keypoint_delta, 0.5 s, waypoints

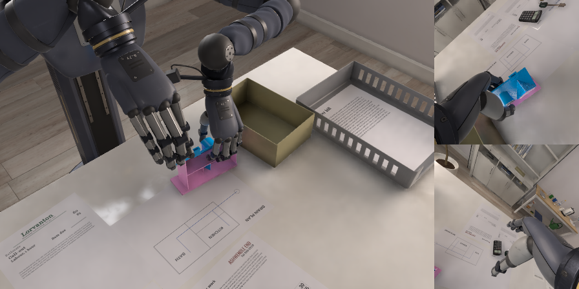R -93 434 456, 0 100 0, 66 0 -75, 96, tips 15 -12 123, 21 106 124, 4 106 125, -13 107 122, -28 104 102. L -37 687 671, -30 94 19, -44 -31 84, 31, tips 16 -25 124, 21 -70 125, 4 -72 125, -12 -74 122, -28 -76 109. Camera 764, -2 71 70, 100 2 0

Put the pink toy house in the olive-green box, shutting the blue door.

R500500500 L500501500503502495497498506t499498501i500504500m500506500r500505500l500506500
